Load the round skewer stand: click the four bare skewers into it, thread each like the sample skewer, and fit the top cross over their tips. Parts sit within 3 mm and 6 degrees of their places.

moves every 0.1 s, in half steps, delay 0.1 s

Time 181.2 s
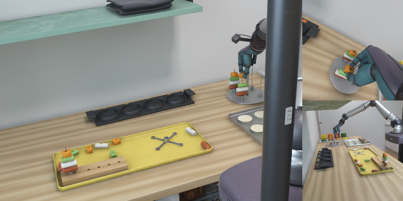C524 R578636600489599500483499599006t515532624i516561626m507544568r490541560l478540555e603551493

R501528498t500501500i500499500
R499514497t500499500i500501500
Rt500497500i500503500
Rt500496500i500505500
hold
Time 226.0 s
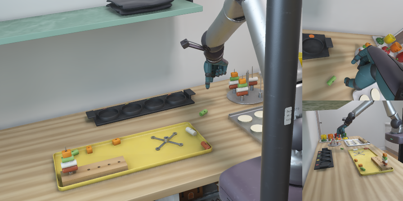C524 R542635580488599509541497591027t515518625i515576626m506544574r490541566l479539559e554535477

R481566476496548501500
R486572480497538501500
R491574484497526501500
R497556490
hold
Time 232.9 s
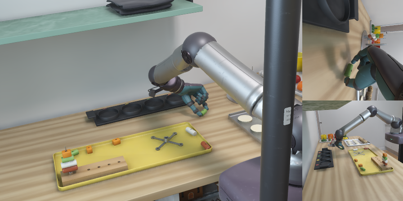C524 R534661579551579466555500583026t515518624i515576626m507544574r490540566l479539560e525576500

R502400501504488506500
R503402503509478510500
R504420506512470515500t500505500i500494500
R506440508513462517500
R506454508514458522500t500505500i500494500
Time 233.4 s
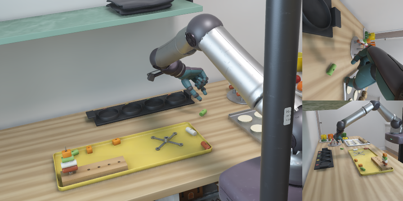C524 R534645580550583476545499589022t515521624i515573626m507544574r490540566l479539560e528563494

R506464508511456523500t500504500i500495500
R506470508511456525500t500504500
R506474508511456525500t500501500
R506478508509456524500t500504499i500494498m500500498r500500498l500500498e562444475
R506480506506454525500t500502500i500499500m499500500r499500500l501500500
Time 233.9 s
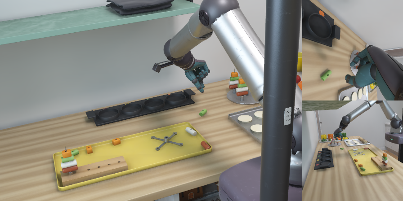C524 R534639583541591496518496598014t515526624i515567626m507544574r490540566l479539560e536548486

R508482507506454525500r500500501
R508484507504454527500m500500501l500500501
R506486506502454526500
R509488505502456526500
R509490505500456525500
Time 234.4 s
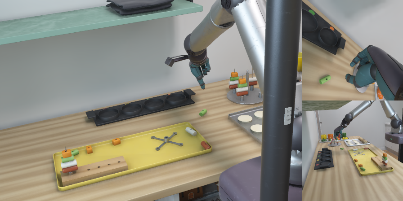C524 R535637585526596508491495599012t515527624i516566626m506544574r490540566l479539560e550540483

R509494503497456527500
R509496503497454527500
R513500500495454526500
R513504500496454524500
R511506498494454523500
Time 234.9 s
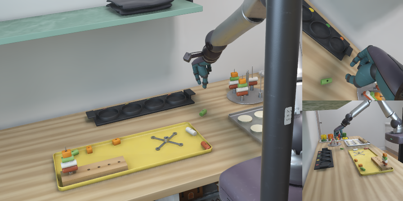C524 R535637586506599511460492591012t515527624i516566626m506544574r490540566l479539560e574539487

R511508498492454525500
R512512496490454524500
R513516494490454524500
R513524492488452521500
R512532489488452521500
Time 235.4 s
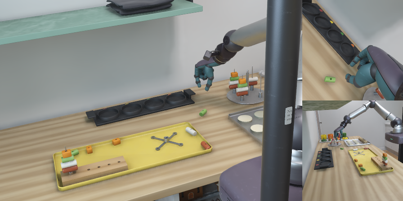C524 R536640585489599504436490576012t515527624i516566626m506544574r490540566l479539560e605555495

R512544489489454520500
R510558489490458518500
R508566490491468514500
R503566492493478508500
R502548494
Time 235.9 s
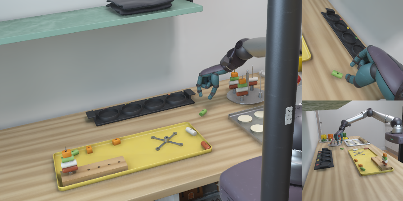C524 R538650583478597492419486557012t515527624i516566626m506544574r490540566l479539560e619578502

R499528496
hold
hold
hold
hold
hold
